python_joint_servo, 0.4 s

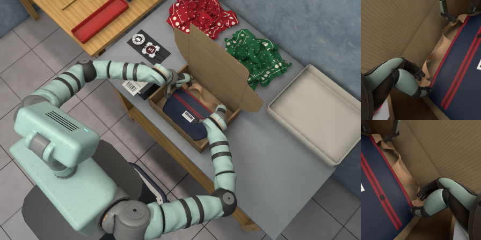R joints 62 44 -64 87 59 -59 60, 594 -125 38, 2 1 -100, 94 34 3, 26, tips 13 20 104, 17 59 105, 3 59 105. L joints 57 33 -53 85 54 -70 59, 592 77 38, 3 -1 -100, -94 34 -3, 27, tips 13 -19 104, 18 -59 105, 3 -59 106. Torso joints 238. Base. Camera 165 -379 1367, 22 25 -94, 71 -70 -3
right.servo_j([1.086, 0.771, -1.121, 1.515, 1.025, -1.036, 1.051])
right.gripper.move(0.026)
right.move_thumb(0.013, 0.020, 0.104)
right.move_index(0.017, 0.059, 0.105)
right.move_middle(0.003, 0.059, 0.105)
left.servo_j([0.991, 0.576, -0.919, 1.475, 0.941, -1.230, 1.030])
left.gripper.move(0.027)
left.move_thumb(0.013, -0.019, 0.104)
left.move_index(0.018, -0.059, 0.105)
left.move_middle(0.003, -0.059, 0.106)
torso.move(0.238)
base.move(0.000, 0.000, 0.000)

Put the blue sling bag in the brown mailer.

right.servo_j([1.069, 0.814, -1.084, 1.608, 0.945, -1.035, 1.110])
right.move_thumb(0.013, 0.019, 0.104)
left.servo_j([0.981, 0.609, -0.893, 1.560, 0.893, -1.234, 1.069])
left.move_index(0.017, -0.059, 0.106)
left.move_middle(0.004, -0.059, 0.106)
